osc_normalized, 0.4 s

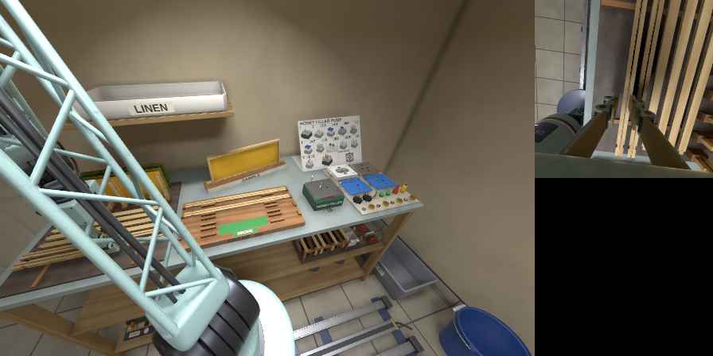R 390 -383 54, 0 0 -100, -1 -100 0, 25. Base. Head -106 37. Camera -44 126 629, -22 -77 -60, -96 27 0

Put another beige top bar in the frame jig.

[0.003, 0.029, -0.011, 0.000, 0.000, 0.000, 0.71, 0.000, 0.000, 0.000, 0.000, 0.000]
